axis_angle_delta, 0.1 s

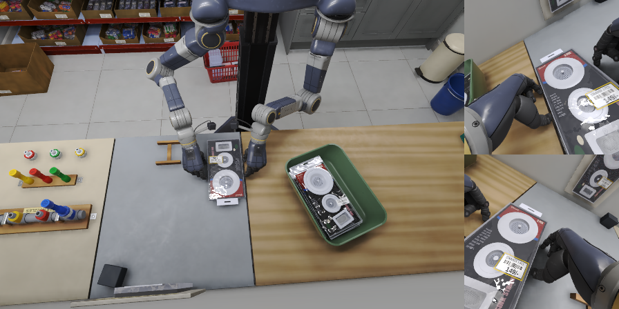R 456 -267 19, 0 25 -97, 100 0 0, 32, tips 15 14 125, 15 79 125, 6 44 74, -10 40 66, -22 39 59. L 456 -102 19, 0 -24 -97, -100 0 0, 32, tips 15 -14 124, 15 -79 125, 6 -44 75, -10 -41 66, -21 -39 59. Base. Camera 866 -202 951, -45 5 -89, 7 100 2

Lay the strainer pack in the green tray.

right position: 0.0 0.7 -0.3; rotation: 0.62 -0.75 -0.24 0.1; gripper: 3.2; thumb: 0.0 0.0 0.0; index: -0.1 0.0 0.0; middle: 0.0 0.0 0.0; ring: 0.0 0.0 0.0; little: 0.0 0.0 0.0
left position: 0.1 -0.8 -0.3; rotation: 0.65 -0.60 0.46 0.1; gripper: 3.2; thumb: 0.0 0.0 0.0; index: 0.0 -0.1 0.0; middle: 0.0 0.0 0.0; ring: 0.0 0.0 0.0; little: 0.0 0.0 0.0
base: 0.0 0.0 0.0
